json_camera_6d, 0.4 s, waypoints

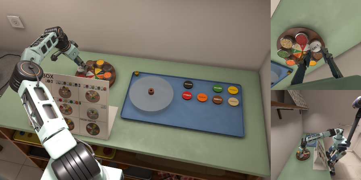R -304 -144 1348, 25 40 88, -76 -49 43, 42. Base. Camera 1043, -6 -61 -79
{"arm": {"position": [-0.304, -0.144, 1.348], "rotation": [-0.607, 0.774, -0.182, -0.755, -0.490, 0.435], "gripper": 0.042}, "base": [0.000, 0.000, 0.000]}

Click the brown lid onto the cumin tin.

{"arm": {"position": [-0.268, -0.180, 1.285], "rotation": [-0.606, 0.776, -0.174, -0.755, -0.491, 0.435], "gripper": 0.060}, "base": [0.000, 0.000, 0.000]}
